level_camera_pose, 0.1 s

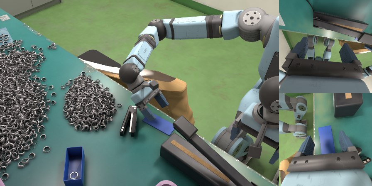R 68 774 710, 61 64 -47, -61 0 -80, 74. L 289 579 417, 0 100 0, -74 0 67, 94. Camera 851, 0 69 72, 100 0 0
R517694428561564453439500420074 L572645354500600500426500567094

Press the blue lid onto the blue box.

R518694428562564454440500420074
